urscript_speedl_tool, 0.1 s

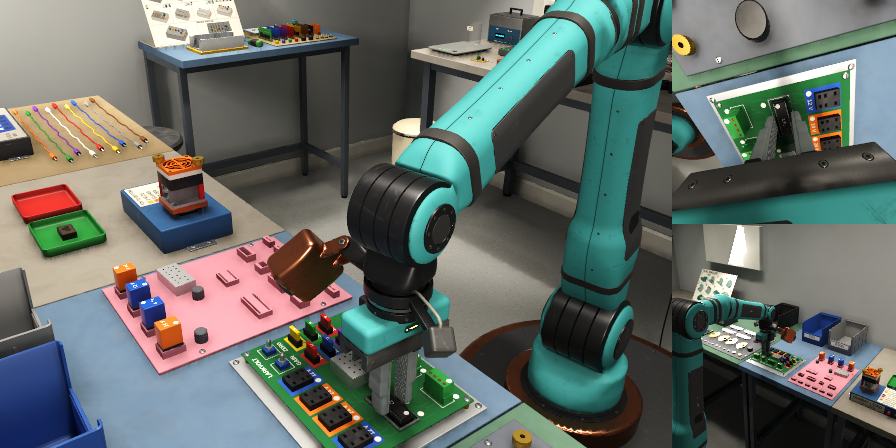R 62 480 533, 0 100 0, -82 0 -57, 21. Camera 512, 0 45 89, 100 0 0

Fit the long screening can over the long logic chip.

speedl(in_tool([-0.012, 0.002, -0.053, 0.01, 0.00, -0.09]), a=5)
rq_move(205)
